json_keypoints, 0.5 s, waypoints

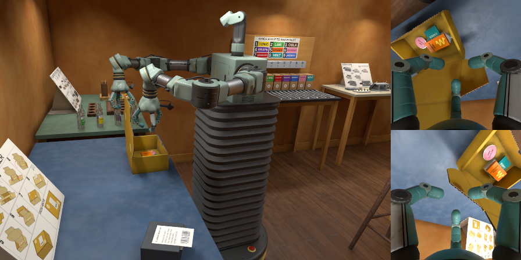R 584 -183 233, 0 21 -98, -13 97 21, 46, tips 0 -31 133, 27 15 132, -27 16 133. L 500 133 231, 1 -13 -99, -7 99 -13, 43, tips 0 31 134, 25 -14 132, -25 -14 132. Base. Camera 722 1279 660, -34 -87 -35, -94 34 5
{"right": {"points": [584.0, -207.8, 350.1, 588.0, -214.6, 225.9, 579.4, -150.9, 239.6], "thumb": [0.0, -30.5, 132.7], "index": [26.7, 15.1, 132.5], "middle": [-27.0, 15.9, 132.6]}, "left": {"points": [498.5, 149.2, 349.8, 497.4, 164.6, 226.6, 502.1, 102.0, 235.1], "thumb": [0.0, 31.1, 133.6], "index": [25.2, -14.5, 132.0], "middle": [-25.1, -14.2, 131.9]}, "base": [0.0, 0.0, 0.000]}

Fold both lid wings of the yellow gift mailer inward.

{"right": {"points": [586.1, -185.5, 305.0, 590.9, -192.5, 180.8, 582.4, -128.7, 194.3], "thumb": [0.0, -30.7, 132.7], "index": [26.4, 14.8, 132.5], "middle": [-27.0, 16.0, 132.5]}, "left": {"points": [581.7, 188.0, 360.5, 586.3, 195.2, 236.3, 576.4, 131.2, 249.9], "thumb": [0.0, 30.9, 132.6], "index": [27.1, -15.5, 132.6], "middle": [-27.1, -15.2, 132.4]}}
